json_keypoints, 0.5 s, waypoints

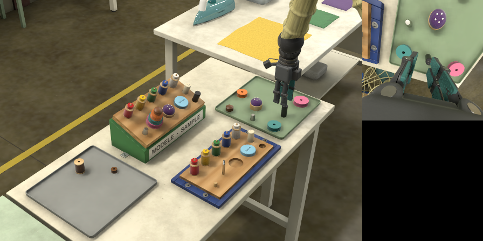R 397 -632 102, 0 0 -100, -49 -87 0, 33. Base. Camera 578 1019 1204, 9 -80 -60, -99 -11 0
{"arm": {"points": [396.9, -632.2, 222.1, 409.8, -609.1, 102.1, 383.8, -655.1, 102.1]}, "base": [0.0, 0.0, 0.000]}

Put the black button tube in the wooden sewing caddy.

{"arm": {"points": [384.8, -650.1, 204.9, 397.5, -627.2, 84.9, 371.5, -673.1, 85.0]}, "base": [-0.1, 0.0, 0.000]}
